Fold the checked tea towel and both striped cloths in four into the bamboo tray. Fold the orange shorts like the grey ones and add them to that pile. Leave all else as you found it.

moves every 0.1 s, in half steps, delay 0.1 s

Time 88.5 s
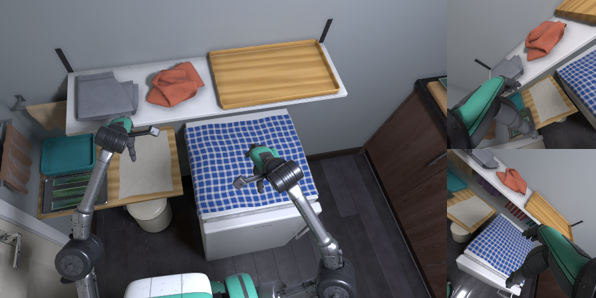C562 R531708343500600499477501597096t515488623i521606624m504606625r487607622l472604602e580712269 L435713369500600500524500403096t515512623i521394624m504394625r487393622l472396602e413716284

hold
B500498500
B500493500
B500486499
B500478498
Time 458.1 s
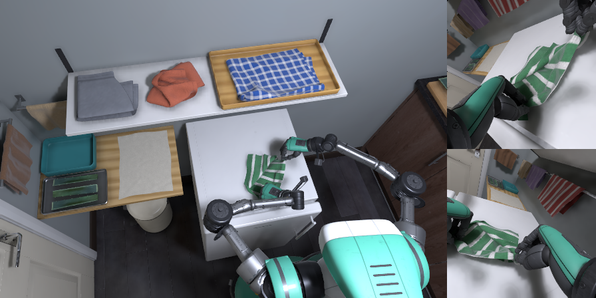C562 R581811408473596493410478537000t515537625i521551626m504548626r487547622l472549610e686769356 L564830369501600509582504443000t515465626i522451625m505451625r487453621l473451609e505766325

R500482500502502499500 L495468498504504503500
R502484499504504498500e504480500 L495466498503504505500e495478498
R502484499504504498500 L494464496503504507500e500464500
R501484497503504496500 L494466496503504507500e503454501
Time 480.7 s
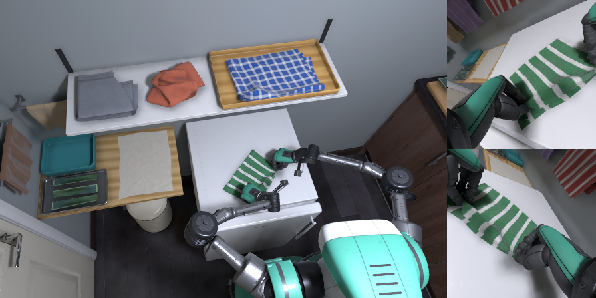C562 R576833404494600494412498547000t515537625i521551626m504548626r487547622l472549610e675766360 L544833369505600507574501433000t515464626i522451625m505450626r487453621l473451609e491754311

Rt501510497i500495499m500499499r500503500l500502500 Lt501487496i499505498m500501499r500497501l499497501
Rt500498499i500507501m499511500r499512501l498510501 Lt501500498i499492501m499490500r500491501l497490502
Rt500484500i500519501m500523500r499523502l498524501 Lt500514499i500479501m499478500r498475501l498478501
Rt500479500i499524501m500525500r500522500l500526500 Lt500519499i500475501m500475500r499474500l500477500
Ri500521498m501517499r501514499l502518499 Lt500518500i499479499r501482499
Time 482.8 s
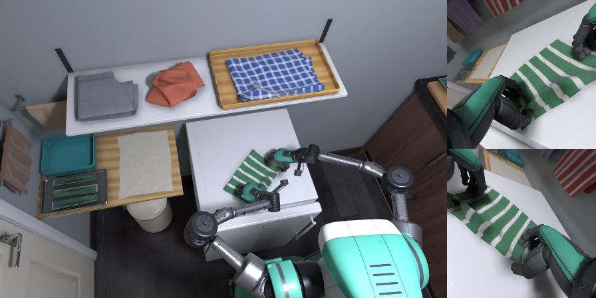C562 R576832404494600494412498547046t515516625i521577625m504577625r487577622l473579609e675765360 L544832368505600507574501433045t515484625i521423626m504423626r488423621l472421609e491753310

R502470499498508501500 L500468500502512499500
R502464499498516501500 L498464501502520499500
R504460498496522502500 L496460502504528498500
R505458493496524502500 L489460510504532498500
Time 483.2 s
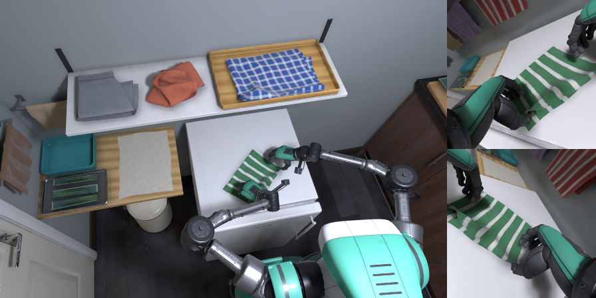C562 R577824404493599493417498556046t515516625i521577625m504577625r487577622l473579609e676760360 L544823369507600508564502424045t515484625i521423626m504423626r488423621l472421609e487751304

R507462488496522502500 L482462518504532498500
R506468486498524501500e513468494 L479470526504530498500
R504478485498524501500e511474495 L480478527502530499500
R502482486499526503500e505476496 L483484528501530497500e486498471
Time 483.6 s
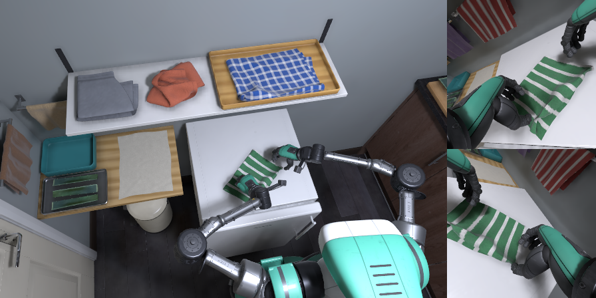C562 R578818402490599493427498568046t515516625i521577625m504577625r487577622l473579609e679756359 L541818373509599508548503412045t515484625i521423626m504423626r488423621l472421609e483751296

R502488486499526503500e501482497 L483486528501530497500e490498474
R499486485499526503500e501484497 L485488529501530497500e492498479
R498492483498526501500e496492500 L484492528502532499500
R495490485501526502500 L486490531502532499500
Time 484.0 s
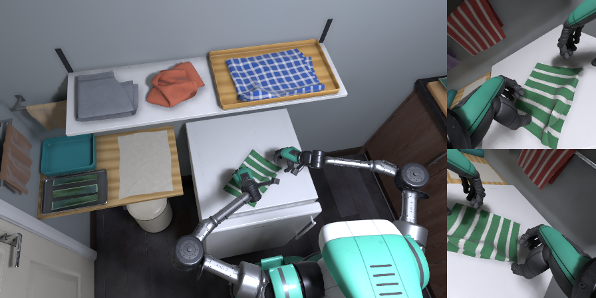C562 R578815399487599494441497581046t515516625i521577625m504577625r487577622l473579609e679752358 L538815379512599506527502404045t515484625i521423626m504423626r488423621l472421609e481750291

R493492486501524502500 L486492531502530499500
R492496484498524501500 L490494529501530497500
R493494486498526501500 L492494529501530497500
R490496485501526502500 L493496528502532499500
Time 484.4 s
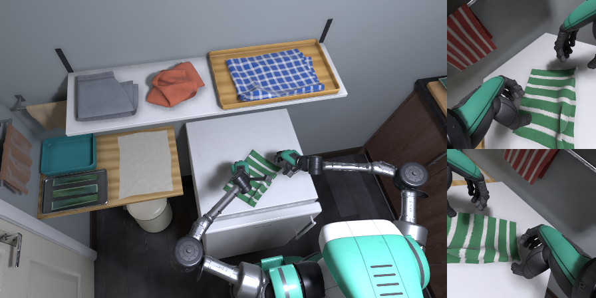C562 R577814396485599496457497590046t515516625i521577625m504577625r487577622l473579609e678751358 L535814385514599503505503400045t515484625i521423626m504423626r488423621l472421609e481750290

R490498485501526502500 L493498528502532499500
R488500484500524500500 L495500527502530499500
R486500485500526500500 L497500526501530497500
R486500485501526502500e467492505 L499500525501530497500
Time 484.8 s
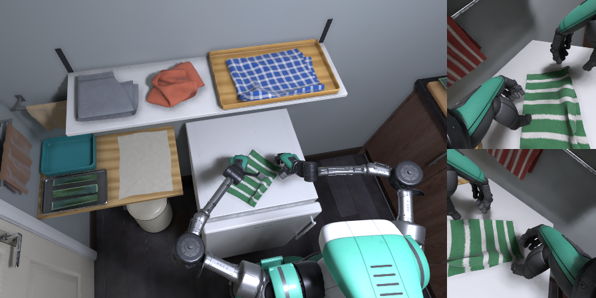C562 R574813393484599499474497597046t515516625i521577625m504577625r487577622l473579609e673750359 L534813391516599501483503402045t515484625i521423626m504423626r488423621l472421609e482751293

R485500487501526502500 L501500524500532500500
R483500488500524500500 L502500523500532500500
R482500486498524501500 L502500523502532499500
R480502487501526502500 L504502522502530499500
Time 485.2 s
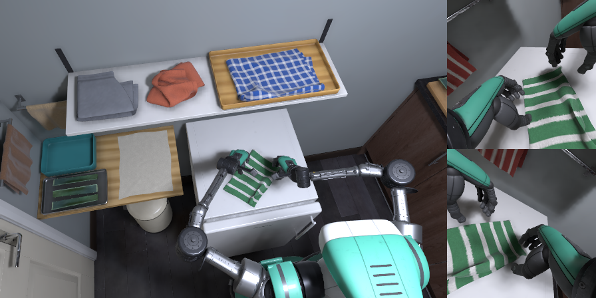C562 R571813390483599503493496600046t515516625i521577625m504577625r487577622l473579609e666749360 L534813396517599497461503408045t515484625i521423626m504423626r488423621l472421609e484753298

R480502490501526502500 L506502522500530500500
R480502490500526500500 L507502519499532498500e519510535
R480504490500524500500 L506504517499532498500
R477506493500524500500e454500498 L508504516500532500500
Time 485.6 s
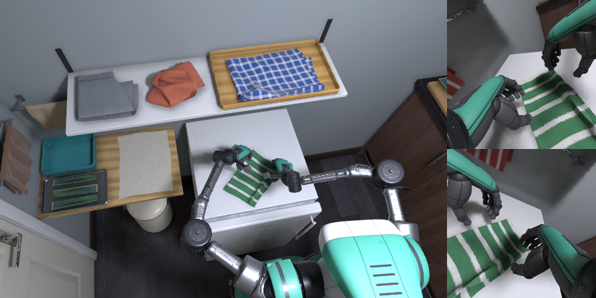C562 R567814388483598506512496599046t515516625i521577625m504577625r487577622l473579609e657750361 L535814400517598493441504419045t515484625i521423626m504423626r488423621l472421609e487756305

R478506495501524502500 L510504515500530500500
R480504496500522500500 L508504512500526500500
R483504497500518500500 L506506508500522500500
R488502497500514500500 L505504506500516500500
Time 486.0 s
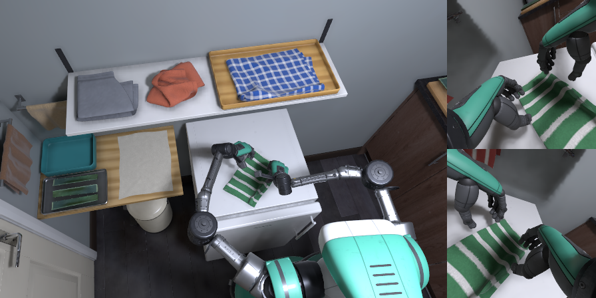C562 R562815387484598508528496596046t515516625i521577625m504577625r487577622l473579609e648751360 L537815403515598489426504433045t515484625i521423626m504423626r488423621l472421609e492759313

R492504497500510500500 L504504505500512500500
hold
hold
hold
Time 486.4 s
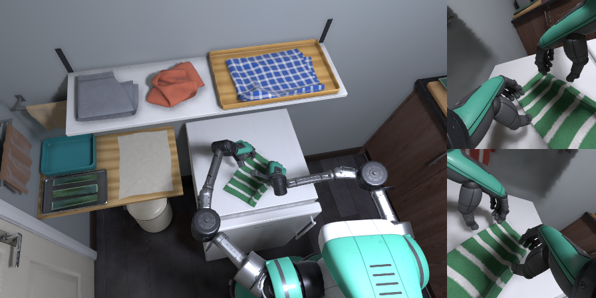C562 R561816387485598509534496594046t515516625i521577625m504577625r487577622l473579609e643752360 L538816404514598488421504439045t515484625i521423626m504423626r488423621l472421609e495761316

R500502500501502502500t500495500i500505500m500506500r500506500l500504500 L501500497t500504500i500495500m500495500r500495500l500495500
R498504501t500489500i500511500m500511500r500511500l500511500 L500504500t500510500i500490500m500490500r500489500l500489500
R498508501t500484500i500516500m500516500r500516500l500514498 L500508500499502498500t500515500i500485500m500485500r500485500l500486498
R498510501500502500500t500485500i500514500m500514500r500514500l500512497 L500512500t500515500i500486500m500485500r500485500l500488496
R498514501503504501500l500507497 L500516500
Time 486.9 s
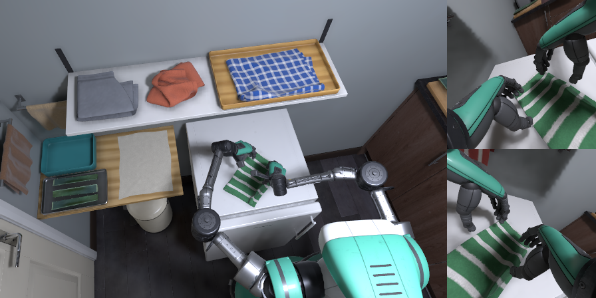C562 R560817387484598510535496594066t515506625i521588625m504587625r487588622l472591609e643753360 L537817404514598488421504439064t515492625i521413626m504413626r488412622l472410609e495761316

R498516501503504501500 L500518500
R498518501501504502500 L500518500500502500500t500502500
R498518501501504502500 L500516500
R498518501501504502500 L500518500499502498500
